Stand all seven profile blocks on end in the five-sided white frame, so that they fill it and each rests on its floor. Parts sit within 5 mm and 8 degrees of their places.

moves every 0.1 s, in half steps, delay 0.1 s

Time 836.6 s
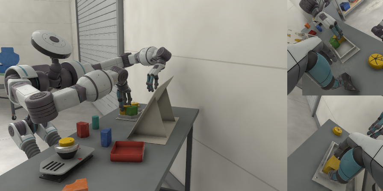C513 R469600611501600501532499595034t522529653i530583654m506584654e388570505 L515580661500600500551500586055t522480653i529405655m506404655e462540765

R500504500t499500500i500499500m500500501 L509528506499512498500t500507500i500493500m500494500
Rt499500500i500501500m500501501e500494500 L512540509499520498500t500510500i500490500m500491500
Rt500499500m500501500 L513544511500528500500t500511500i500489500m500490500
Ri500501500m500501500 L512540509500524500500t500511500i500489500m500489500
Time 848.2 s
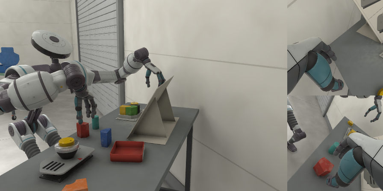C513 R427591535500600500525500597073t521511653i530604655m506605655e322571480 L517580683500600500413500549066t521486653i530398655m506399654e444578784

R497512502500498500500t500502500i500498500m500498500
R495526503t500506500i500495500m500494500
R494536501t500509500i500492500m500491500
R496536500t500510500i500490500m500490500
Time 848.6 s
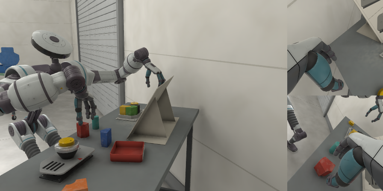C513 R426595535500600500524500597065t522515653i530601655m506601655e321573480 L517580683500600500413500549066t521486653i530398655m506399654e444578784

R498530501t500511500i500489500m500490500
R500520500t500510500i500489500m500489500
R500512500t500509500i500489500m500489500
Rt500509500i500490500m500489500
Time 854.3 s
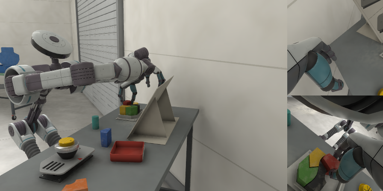C513 R473595626499600496401499515027t521532653i530582654m506578653e423541553 L517579683500600500413500549066t521486653i530398655m506399654e444577784

R499514498
R496510498
R495510499
R499504498
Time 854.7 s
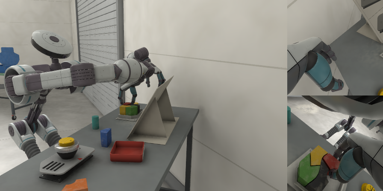C513 R473599626499600496401500515027t521532653i530582654m506578653e423542553 L517580683500600500413500549066t521486653i530398655m506399654e443577784

hold
hold
hold
R500502500t501507499i500494499m500498500
R500504500t500499500i500499500m500499500
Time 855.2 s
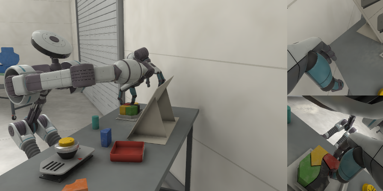C513 R473599626499600496401500515027t521532653i530582655m506578654e423542552 L517579683500600500413500549066t521486653i530398655m506399654e443577784

Ri500501500m500501500
hold
Rt500500499i500501500m500502500
R500500500t500499500i500501500m500502500
R500494500t500495500i500506500m500506500
R500488500t500491501i500509500m500511501
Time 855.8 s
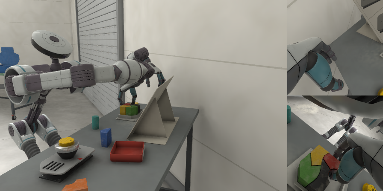C513 R473599626499600496401500515032t521530653i530584655m505581654e423543552 L517580683500600500413500549066t521486653i530398655m506399654e443577784

R500472500t500489501i500511500m500514501
R499460494501504502500t500489501i500510500m500514501e493474497
R494454466501524502500t500489500i500510500m500512500
R489458432500546500500t501489500i500511500m500511500
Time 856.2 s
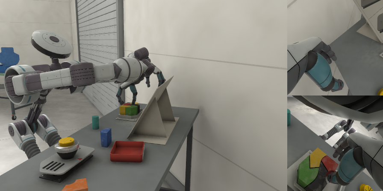C513 R472593625498600496402499518060t521517654i530597655m505597655e421538550 L517580683500600500413500549066t521486653i530398655m506399654e443576784

R484476402502558499500t501489500i500511500m500511500e436490391
R482494387503564501500t500491500i500509500m500510500e419496379
R480502383503566501500t500496500e409502378
R480504386503566501500e401502385
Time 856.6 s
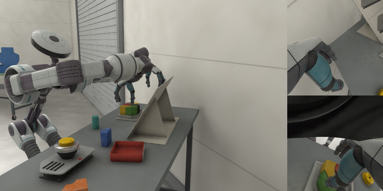C513 R469589604498600497419500558086t521504654i530611655m505611655e405537525 L517580683500600500413500549066t521486653i530398655m506399654e443577784

R481502385502566499500e399500396
R481502385500566500500e395502405
R480502386502566499500e390504412
R480502386502564499500e387500422
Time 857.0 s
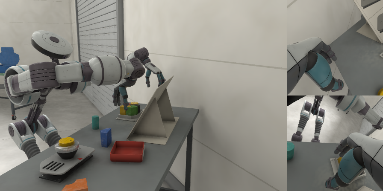C513 R465589580498600499456500590087t521504654i530612655m505612655e383536505 L517579683500600500413500549066t521486653i530398655m506399654e443577784

R480506386502564499500e382502429
R482500387502564499500e385494442
R480504386500566500500
R481500388499566498500
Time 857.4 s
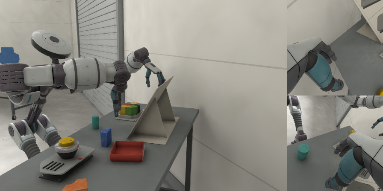C513 R461590556498600501503499600087t521504654i530612655m505612655e358536491 L517580683500600500413500549066t521486653i530398655m506399654e443577784

R481502388499564498500e389498465
R481502388499564498500e394494473
R479502389499564498500e401490481
R482504394499560498500e409494485
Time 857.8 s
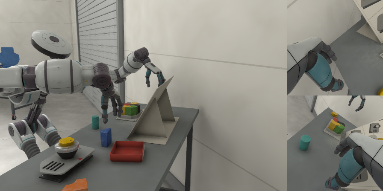C513 R457590532499600501549500587087t521504654i530612655m505612655e336536485 L517580683500600500413500549066t521486653i530398655m506399654e443577784

R486502412499546498500e434496491
R489502436499530498500
R495502468497516499500
hold
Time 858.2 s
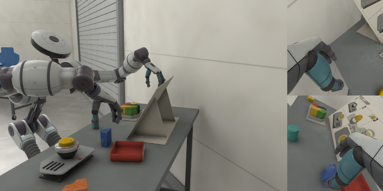C513 R454591514500600501574499568087t521504654i530612655m505612655e326536484 L517579683500600500413500549066t521486653i530398655m506399654e443577784

R501500502
hold
hold
R500514500i500499500m500498500
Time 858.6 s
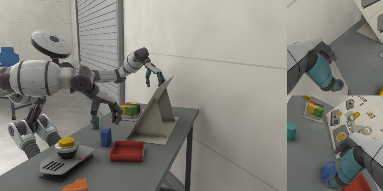C513 R454591514500600500574500567087t521504654i530612655m505612655e326535484 L517580683500600500413500549066t521486653i530398655m506399654e443577784

R498528501t500504500i500496500m500495500
R498540501498498501500t500507500i500493500m500492500
R500540500t500510500i500490500m500490500e499508498
R500534500t500510500i500489500m500489500
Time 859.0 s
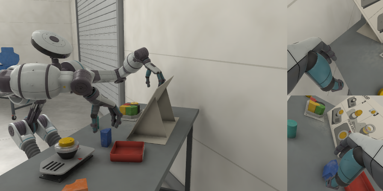C513 R454597514500600500574500568076t521509654i530606655m505606655e326538483 L517580683500600500413500549066t521486653i530398655m506399654e443577784

R500522500t500509500i500489500m500489500
R500510500t500509500i500490500m500489500
Rt500509500i500490500m500489500
R500500500t500509500i500494500m500495500
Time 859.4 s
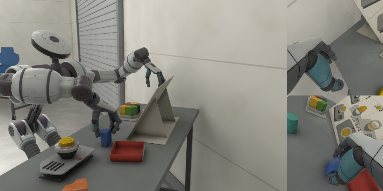C513 R454601514500600500573501568050t522521654i530592655m505591655e326539483 L517579683500600500413500549066t521486653i530398655m506399654e443577784

Rt500509500i500494500m500495500
Rt500503499i500496499m500499499
Rt501507498i500492498m500497499
Rt501513497i500490497m501496498
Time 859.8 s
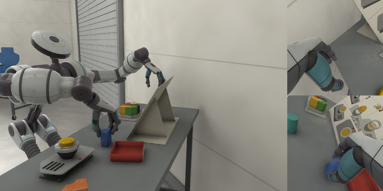C513 R454601514500600500573500568042t521524653i530588655m505587654e326539483 L517580683500600500413500549066t521486653i530398655m506399654e443577784

hold
R500496500t501516497i499489498m500494499
R500474500
R500452504
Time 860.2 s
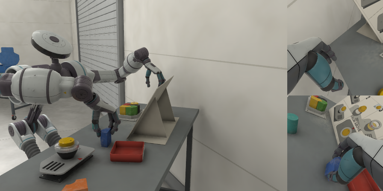C513 R454599514500600500573501568040t521525653i530587655m505585654e326539483 L517580683500600500413500549066t521486653i530398655m506399654e443577784

R509440530500502500500e507470507
R518444557500504500500t501510498i500492498m501497499e519460512
R527456582e530458515
R530474594500504500500e540464515
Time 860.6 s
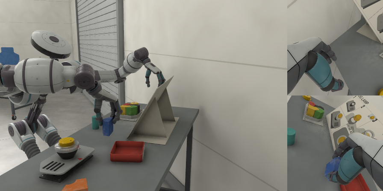C513 R457588525500600499575500566041t521524653i530587654m506585654e330531485 L517580683500600500413500549066t521486653i530398655m506399654e444577784

R533482600t501512498e545480512
R532482598500504500500t501514498i499491498m500496499e551494511
R532482598500504500500t501515498i499490498e552484515
R533482600502504499500t501516497e554468523
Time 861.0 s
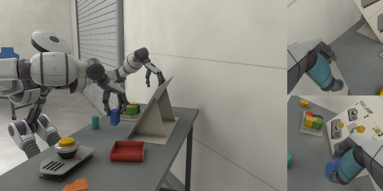C513 R464584546499600499577501564041t521525653i530587654m506585654e341527489 L517580683500600500413500549066t521486653i530398655m506399654e444577784

R532482602502504499500i500489498e556478522
R531482601499504498500e560490522
R532484598501504497500e561484526
R532484598502504499500
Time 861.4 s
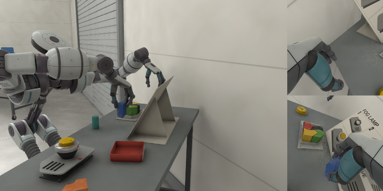C513 R471580568500600499579501561040t521525653i530587655m505585654e354522494 L517580683500600500413500549066t521486653i530398655m506399654e444577784

R532484598500504500500e566486532
R533484600
R533486600502504499500
R531488601502504499500
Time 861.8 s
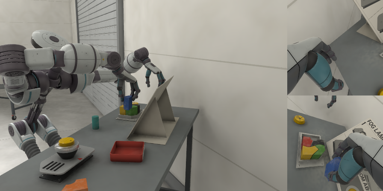C513 R478577589499600499581501559040t521525653i530587655m505585654e369518503 L517580683500600500413500549066t521486653i530398655m506399654e443576784

R531490601499504498500e571492548
R531490601499504498500
R532496598502504499500
R533498600502504499500e563476565
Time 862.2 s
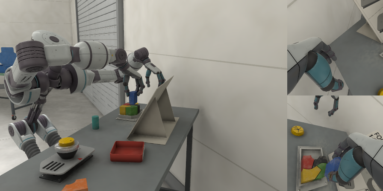C513 R485575610499600499583501556040t521525653i530587655m505585654e384515514 L517580683500600500413500549066t521486653i530398655m506399654e444576784

R533504600499504498500e563478569
R532510598499504498500e567508560
R527538582501504497500e560528545
R520564560502504499500
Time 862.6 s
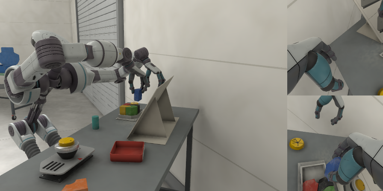C513 R491579631500600499584501554040t521525653i530587655m505585654e398516528 L517580683500600500413500549066t521486653i530398655m506399654e443577784

R510568531
R502558511
R497536499
R499512498499502498500
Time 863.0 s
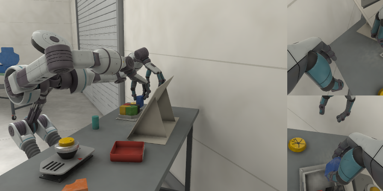C513 R492591635500600499585501553040t521525653i530587655m505585654e402521530 L517580683500600500413500549066t521486653i530398655m506399654e443577784

hold
Rt502515497m501495498
hold
hold
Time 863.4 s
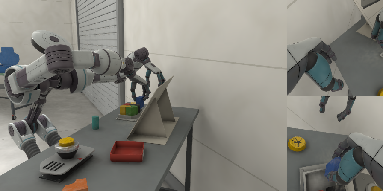C513 R493591635500600499585500552040t522525653i530587655m506585654e402521530 L517580683500600500413500549066t521486653i530398655m506399654e443577784

Rt501510498i499492498m500497499
hold
R498502497
R496504490t501512498e493492497
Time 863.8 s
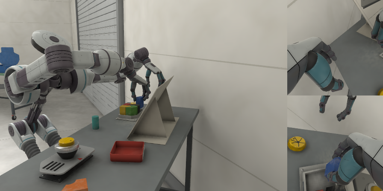C513 R492591635500600499585500552041t522524653i530587654m506585654e402521530 L517580683500600500413500549066t521486653i530398655m506399654e443577784

R496506486499502498500t502514498i499491498e490494492
R495508484t502515498i499490498m500496499e491500489
R494512487t502516498i499489498e494504490
R498510492t501516498i500489498
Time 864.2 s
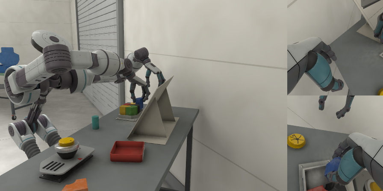C513 R491593632501600498586500551040t523525653i530587655m505585654e400520528 L517579683500600500413500549066t521486653i530398655m506399654e443577784

R500512496
R500516500
R500518500
R500518500
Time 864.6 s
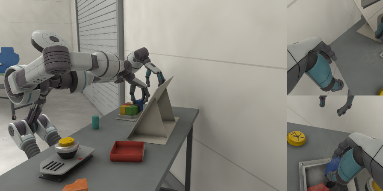C513 R492596631501600498586500552040t523525653i530587655m505585654e401522528 L517580683500600500413500549066t521486653i530398655m506399654e443577784

R500518500
R500514500
R502510499
R502506499
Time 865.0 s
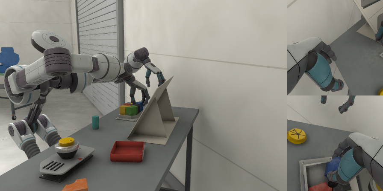C513 R492599631501600498586500552040t523525653i530587655m505585654e401524527 L517580683500600500413500549066t521486653i530398655m506399654e443577784

hold
hold
R501500502t500515497
hold
hold
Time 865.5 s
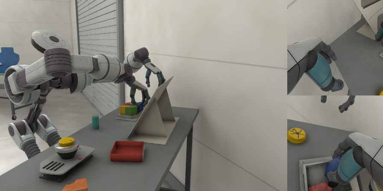C513 R492600631501600498586500552040t522525653i530587655m505585654e402524527 L517579683500600500413500549066t521486653i530398655m506399654e443577784

hold
R499502498t500508499i500494499m501498499
Rt501500500i500500501m500499500
R500502500t500499500i500501500m500501500
hold
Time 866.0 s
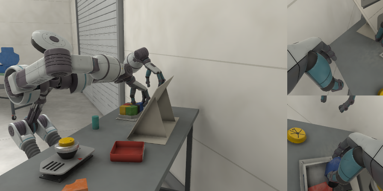C513 R492600631501600498586500552043t522523653i531588655m505586654e402524527 L517579683500600500413500549066t521486653i530398655m506399654e443577784

Rt500499500i500501499m500501500
R500500500i500501500m500502500
R500494500t500496500i500506500m500506500
R500486500t500493500i499510500m500512500e495484503
R500470500t500491500i499511500m500512500
R499454494500502500500t500490500i500510500m501511500
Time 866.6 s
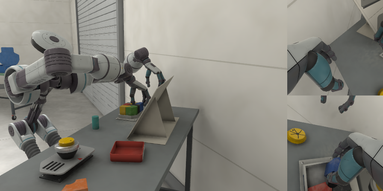C513 R492598631501600498586500552057t522518654i530597655m505595655e401522528 L517580683500600500413500549066t521486653i530398655m506399654e444577784

R493452462500510500500t500491500i500508500m501509500
R486462424500520500500t500495500e448470461
R481478399500524500500t500499500m500503500e435476448
R478494391501524502500e435492444
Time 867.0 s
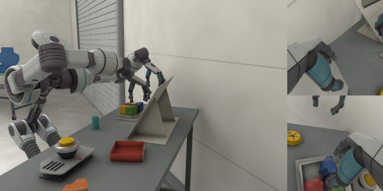C513 R490589620501600498590500543077t522509654i530606655m506606655e391516520 L517580683500600500413500549066t521486653i530398655m506399654e443577784

R479502389501524502500e432498443
R480502390498524501500e434496449
R480500390498524501500e434498454
R480500390498524501500e433506452
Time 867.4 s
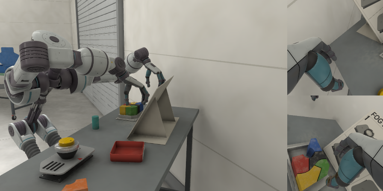C513 R485589597501600499597500526076t522509654i530606655m506606655e377516509 L517580683500600500413500549066t521486653i530398655m506399654e443577784

R479500389498524501500e440534448
R479500389498524501500
R481500388501524502500
R480496390500524500500
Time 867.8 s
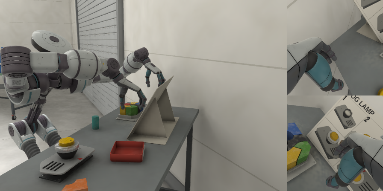C513 R481589573500600499600500508076t522509654i530606655m506606655e363523498 L517580683500600500413500549066t521486653i530398655m506399654e443577784

R478496391498524501500e439502474
R480494390498524501500e439500476
R480494390498524501500e443504479
R479496389498526501500e445508480
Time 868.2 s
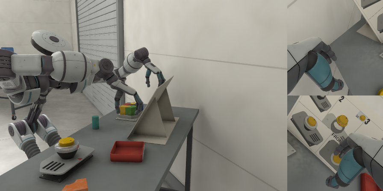C513 R477588549500600499600500490076t522509654i530606655m506606655e350524492 L517580683500600500413500549066t521486653i530398655m506399654e443577784

R479494389500526500500e447506483
R480494390500524500500e451506485
R480494390498524501500e456524482
R482492389498524501500e460536480
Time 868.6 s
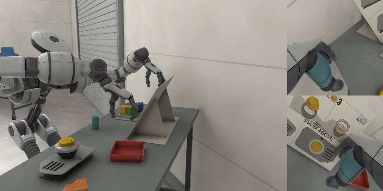C513 R472587525500600500596500472076t522509654i530606655m506606655e339527488 L517579683500600500413500549066t521486653i530398655m506399654e443577784

R481494388498524501500
R480494390500524500500
R478494391500524500500e468506494
R479494389497524499500
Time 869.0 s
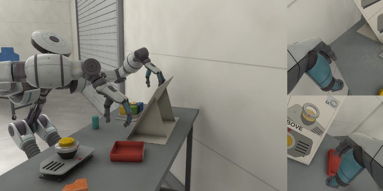C513 R468585501500600500590501455076t522509654i530606655m506606655e331532485 L517580683500600500413500549066t521486653i530398655m506399654e443577784

R479494389497524499500
R480498390498524501500e482504497
R482500389498524501500e487502498
R482500389497524499500e489506497
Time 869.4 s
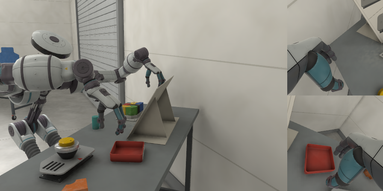C513 R463584478499600500580501440076t522509654i530606655m506606655e327533484 L517579683500600500413500549066t521486653i530398655m506399654e444577784

R479502389499524498500e491510496
R479504389500526500500e499506498
R479506389498526501500e504504500
R480508390497524499500e506508499
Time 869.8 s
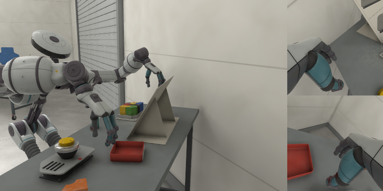C513 R459585454500600501568501426076t522509654i530606655m506606655e326535484 L517579683500600500413500549066t521486653i530398655m506399654e443577784

R480510390497524499500e509508499
R480512390498524501500e519508500
R482512389498524501500e524510502
R482516389497524499500e527510502
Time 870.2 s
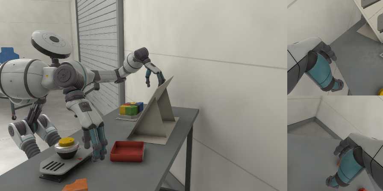C513 R454587430499600501554501416076t522509654i530606655m506606655e330537484 L517579683500600500413500549066t521486653i530398655m506399654e443577784

R482516389497524499500e535508504
R482514394497524499500
R485512411497520499500
R489510432496514500500
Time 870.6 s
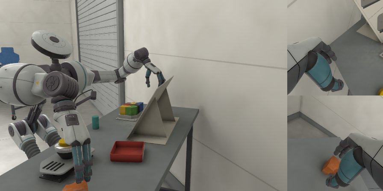C513 R450590407500600502538502408076t522509654i530606655m506606655e338540485 L517580683500600500413500549066t521486653i530398655m506399654e444577784

R494504464
R500500488497502499500
hold
hold
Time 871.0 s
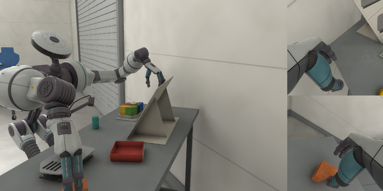C513 R449591400500600501534501406076t522509654i530606655m506606655e341541485 L517579683500600500413500549066t521486653i530398655m506399654e444577784

hold
hold
R484500505
R473500509500498500500
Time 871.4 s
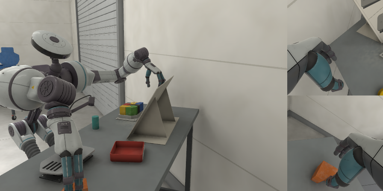C513 R449591400500600500534500406076t522509654i530606655m506606655e339541485 L517580683500600500413500549066t521486653i530398655m506399654e444577784

R476498507
hold
hold
hold
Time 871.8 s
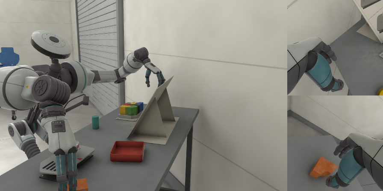C513 R445590401500600500535500406076t522509654i530606655m506606655e335541484 L517579683500600500413500549066t521486653i530398655m506399654e444577784

hold
hold
R497500499
R499500498
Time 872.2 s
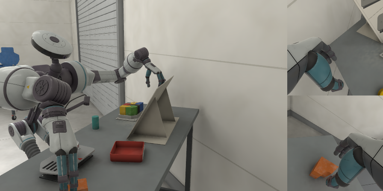C513 R445590401500600500535500406076t522509654i530606655m506606655e335541484 L517579683500600500413500549066t521486653i530398655m506399654e444577784

hold
hold
hold
R500512500t500501500i500499500m500498500
